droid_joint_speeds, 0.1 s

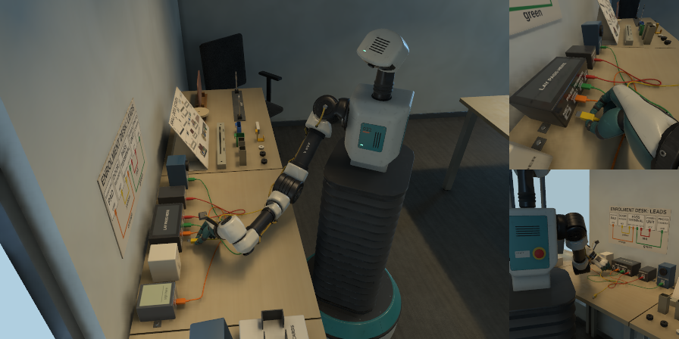R joints 39 12 54 -39 -101 155, 509 -505 38, 31 -55 -77, -89 -45 -4, 4, tips 16 34 124, 16 60 125, 6 45 63, -10 43 57, -22 41 51. Torso joints 305. Base. Camera 1310 115 1048, -74 -35 -58, -42 91 -1

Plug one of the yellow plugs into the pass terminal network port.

[-0.03, 0.01, 0.06, 0.01, 0.01, -0.05, 1.00, 0.000, 0.000, 0.000, 0.000, 0.000, 0.000, 0.000, 0.000, 0.000, 0.000, 0.000, 0.000, 0.000, 0.000, 0.000, 0.000, 0.000, 0.000, 0.00]
